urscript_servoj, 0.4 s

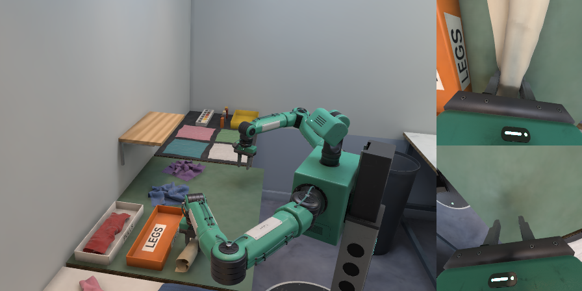R joints 108 47 -99 114 102 -88 -23, 519 -194 916, 1 1 -100, 100 -1 1, 40. L joints 98 79 -102 124 88 -85 -29, 444 394 815, 1 0 -100, -96 -28 -1, 39. Torso joints 485. Base. Camera -178 1357 1754, 44 -80 -39, -86 -50 5
servoj([1.8840, 0.8128, -1.7360, 1.9875, 1.7857, -1.5287, -0.4101]) # right
rq_move(162) # right
servoj([1.7051, 1.3839, -1.7788, 2.1667, 1.5414, -1.4868, -0.5069]) # left
rq_move(164) # left
set_torso([0.485])
set_base([0.000, 0.000, 0.0000])

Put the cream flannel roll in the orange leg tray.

servoj([1.7109, 1.3873, -1.7704, 2.1684, 1.5491, -1.4979, -0.5094]) # left
rq_move(174) # left
set_base([0.000, 0.000, 0.0001])
